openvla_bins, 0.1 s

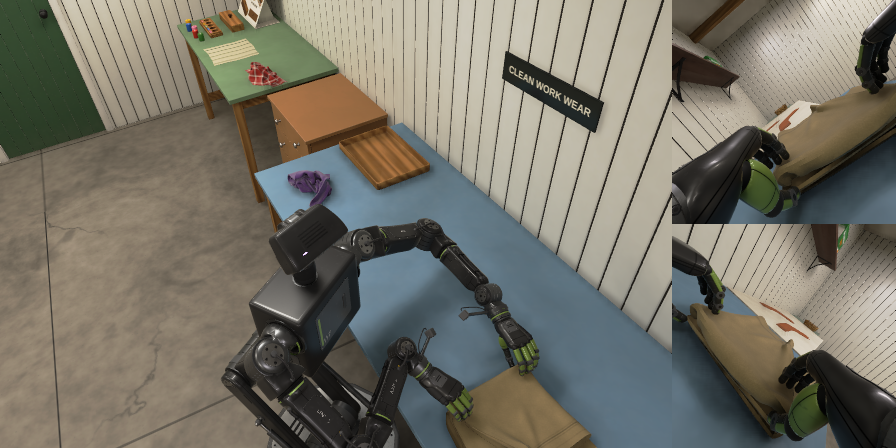R 338 499 1433, 41 79 45, 66 8 -74, 40, tips 15 19 124, 21 74 125, 4 74 125, -13 75 122, -28 76 109. L 524 414 1503, 26 95 16, -26 -9 96, 40, tips 15 -20 124, 21 -74 125, 4 -74 125, -13 -75 122, -28 -76 109. Base. Camera 1419, -9 -74 -67

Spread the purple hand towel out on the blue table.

128 128 128 128 128 128 106 128 128 128 128 128 128 128 128 128 128 128 128 128 128 128 128 128 128 128 128 128 104 128 128 128 128 128 128 128 128 128 128 128 128 128 128 128 128 128 128
